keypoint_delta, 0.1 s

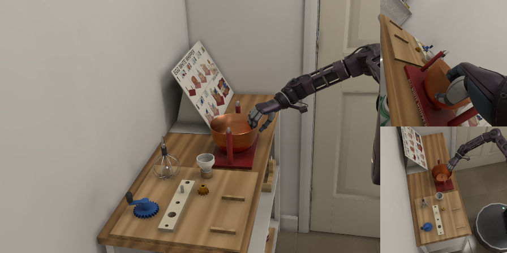R 177 718 1376, -47 88 -9, -80 -46 -37, 19, tips 13 23 104, 17 55 105, 3 55 105, -11 55 102, -23 57 92. Base. Camera 806, -4 45 89, 100 9 0

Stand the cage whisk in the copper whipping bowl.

R500490500504502501497497498t500500500i500500500m501501500r500500500l500500500
